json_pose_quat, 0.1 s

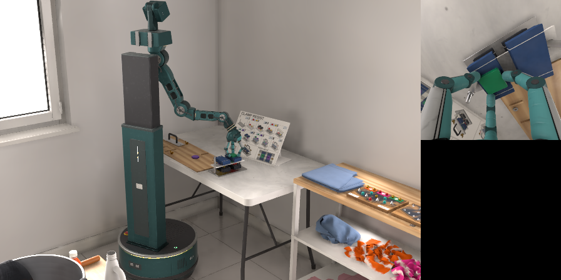R 204 -457 105, 0 0 -100, -6 100 0, 49, tips 0 -32 152, 28 16 152, -29 17 152. Base. Camera -2678 -1930 1288, 82 47 -32, 49 -87 0
{"arm": {"position": [0.204, -0.457, 0.105], "rotation": [0.001, -0.031, 1.000, -0.001], "gripper": 0.049, "thumb": [0.000, -0.032, 0.152], "index": [0.028, 0.016, 0.152], "middle": [-0.029, 0.017, 0.152]}, "base": [0.000, 0.000, 0.000]}

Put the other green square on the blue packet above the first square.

{"arm": {"gripper": 0.053, "thumb": [0.000, -0.034, 0.152], "index": [0.030, 0.018, 0.152], "middle": [-0.032, 0.018, 0.152]}}
